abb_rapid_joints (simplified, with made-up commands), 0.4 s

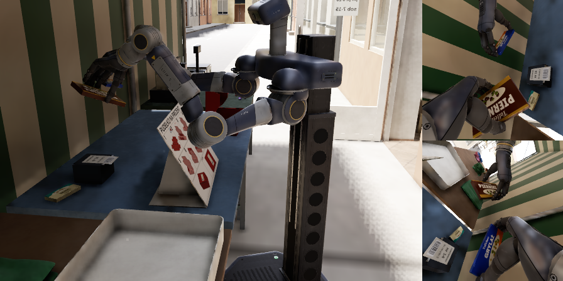R joints 29 94 -45 73 75 -77 -29, 633 -107 1162, 49 -2 -87, 44 87 23, 96, tips 16 -21 118, 21 109 122, 4 108 124, -13 108 120, -28 103 103. L joints 18 88 -29 67 60 -87 -39, 656 118 1166, 50 3 -87, -43 87 -22, 80, tips 15 -1 124, 21 -96 126, 4 -96 125, -13 -97 122, -28 -92 108. Torso joints 490. Base. Camera 588 1343 1398, -21 -93 -31, -98 22 -1
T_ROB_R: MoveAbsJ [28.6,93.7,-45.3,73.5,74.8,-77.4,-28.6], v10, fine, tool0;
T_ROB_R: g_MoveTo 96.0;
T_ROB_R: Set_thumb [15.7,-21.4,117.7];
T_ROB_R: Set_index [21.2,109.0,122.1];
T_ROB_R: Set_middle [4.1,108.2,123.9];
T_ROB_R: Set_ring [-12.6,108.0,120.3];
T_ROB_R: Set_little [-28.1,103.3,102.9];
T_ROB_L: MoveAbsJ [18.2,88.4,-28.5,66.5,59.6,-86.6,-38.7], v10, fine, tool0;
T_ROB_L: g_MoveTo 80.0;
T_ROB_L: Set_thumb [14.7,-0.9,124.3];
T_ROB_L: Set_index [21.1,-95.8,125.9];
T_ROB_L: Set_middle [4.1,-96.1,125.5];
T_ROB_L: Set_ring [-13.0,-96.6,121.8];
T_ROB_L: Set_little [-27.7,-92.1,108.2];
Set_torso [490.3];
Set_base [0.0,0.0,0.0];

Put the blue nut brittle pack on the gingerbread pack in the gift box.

T_ROB_R: MoveAbsJ [28.9,93.7,-45.2,74.1,74.8,-77.6,-28.2], v200, fine, tool0;
T_ROB_R: Set_thumb [14.2,-16.7,119.1];
T_ROB_R: Set_index [21.0,105.1,123.6];
T_ROB_R: Set_middle [4.1,102.2,125.9];
T_ROB_R: Set_ring [-12.3,104.5,121.2];
T_ROB_R: Set_little [-28.1,103.5,102.9];
T_ROB_L: MoveAbsJ [18.4,88.4,-28.5,67.1,59.7,-86.9,-38.4], v200, fine, tool0;
T_ROB_L: g_MoveTo 64.9;
T_ROB_L: Set_thumb [14.7,-13.0,125.3];
T_ROB_L: Set_index [21.1,-90.5,126.7];
T_ROB_L: Set_middle [4.4,-92.0,125.5];
T_ROB_L: Set_ring [-12.0,-94.6,121.8];
T_ROB_L: Set_little [-27.7,-92.3,108.5];
Set_base [-57.3,-5.2,-1.3];
